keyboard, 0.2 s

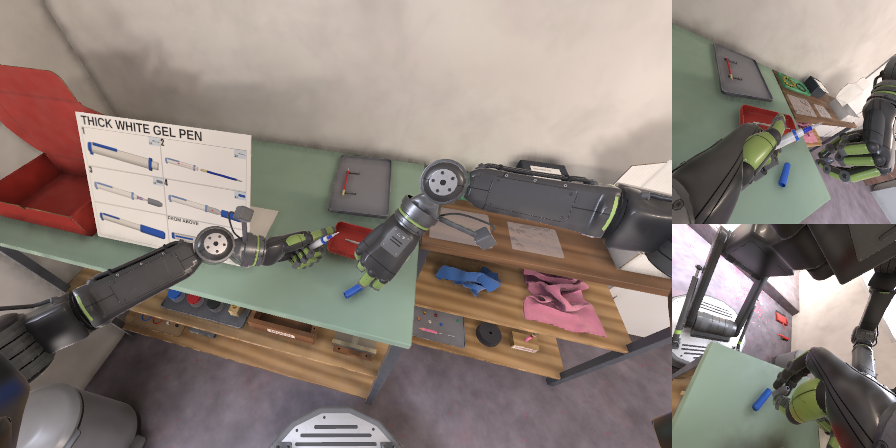R 72 474 277, -21 96 21, -61 4 -79, 3, tips 15 37 124, 24 55 125, 6 54 125, -10 43 56, -22 42 51. L -14 489 307, 81 35 -46, -41 -21 -89, 0, tips 54 -100 78, 23 -46 56, 5 -44 52, -13 -42 46, -29 -42 45. Base. Head 0 49. Camera 571, 0 76 66, 100 0 0

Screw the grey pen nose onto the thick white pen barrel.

R> a5 r11 w5 i3 q7 j2 x3
